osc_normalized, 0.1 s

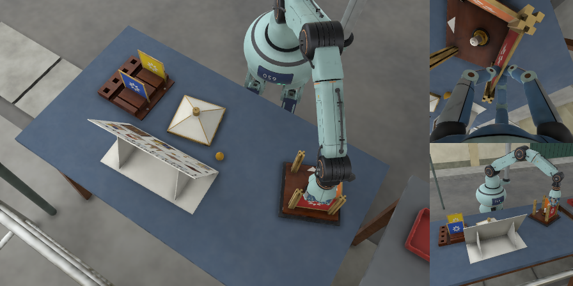R 565 252 166, -2 3 -100, 100 6 -2, 0, tips 0 -10 146, 7 3 146, -4 4 144. Base. Camera 1073 67 1404, -43 -14 -89, -31 95 0

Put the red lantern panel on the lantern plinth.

[0.001, 0.000, -0.010, 0.000, 0.000, 0.000, 0.64, 0.000, 0.000, 0.006, 0.000, 0.000, 0.000, 0.000, 0.000, 0.000, 0.000, 0.000, 0.000]
